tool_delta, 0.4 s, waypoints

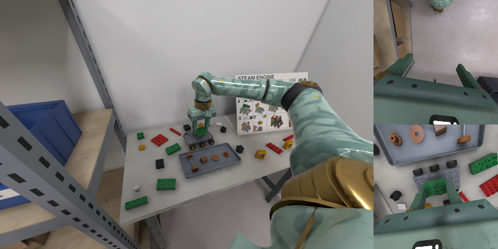R 63 358 450, 0 100 -1, -94 0 -34, 46. L -402 278 -334, 1 100 0, 20 0 -98, 110. Base. Head -42 36. Camera 430, 0 59 81, 100 0 0

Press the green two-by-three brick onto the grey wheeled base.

R500497511501500500490 L500500500 E500500
